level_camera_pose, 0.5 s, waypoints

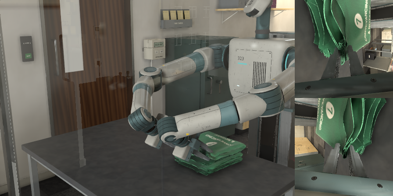R 121 523 1343, 60 59 54, -44 81 -39, 22. L 220 524 1230, 61 58 54, 43 -81 39, 20. Base. Camera 610, 0 23 97, 100 2 0
R530631586560559554456581461022 L555631557561558554543419539020 B500500500

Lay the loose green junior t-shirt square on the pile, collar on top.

R530630585560559554456581461022 L554630557560559553544419540022
